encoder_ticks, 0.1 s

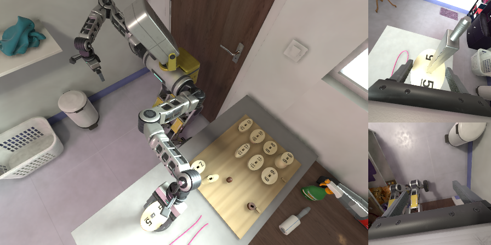R joints -11 112 19 124 -68 84 -142, 327 -332 962, 0 0 -100, 0 -100 0, 110. L joints 109 -1 80 83 116 95 -77, 518 515 1101, 70 1 -71, 2 -100 0, 81. Torso joints 327. Base. Camera 477 542 1827, -35 -30 -89, -75 66 8
1927,3325,2263,3456,1277,3002,436,110,3290,2032,2956,2993,3372,3127,1170,81,327,0,0,2048

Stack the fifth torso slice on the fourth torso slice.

1927,3325,2262,3456,1277,3002,436,110,3239,2020,2996,3044,3412,3102,1121,71,327,0,0,2048
